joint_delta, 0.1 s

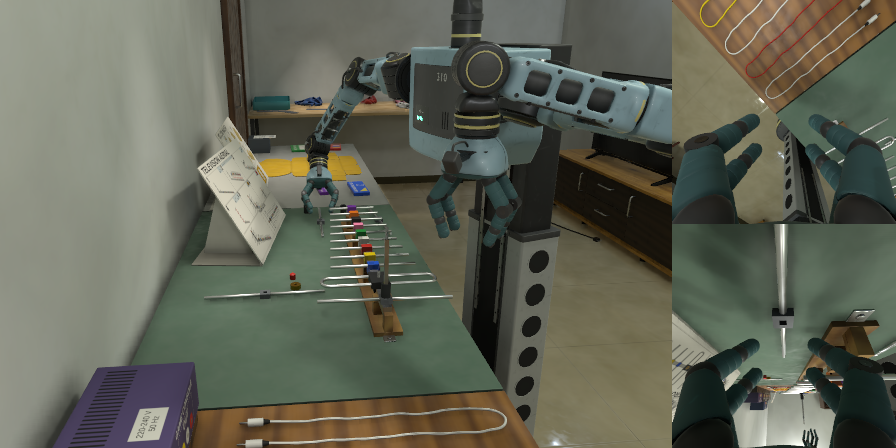R joints 71 96 -137 64 -11 69 -61, 187 -551 57, 19 62 -76, -96 30 0, 49, tips 18 -33 131, 19 32 131, -19 33 131, -19 -33 131. L joints 110 107 -94 132 -84 106 -31, 294 408 314, -2 1 -100, 56 -83 -2, 50, tips 19 33 131, 19 -33 131, -19 -33 131, -19 33 131. Torso joints 745. Base. Camera 734 1026 579, -34 -88 -33, -93 36 -1

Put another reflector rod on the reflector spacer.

R464497531504507496498501t500500500i500500500m500500500r500500500 L500500500500500500500499t500501500i500500500m500500500r500500500 B500500500
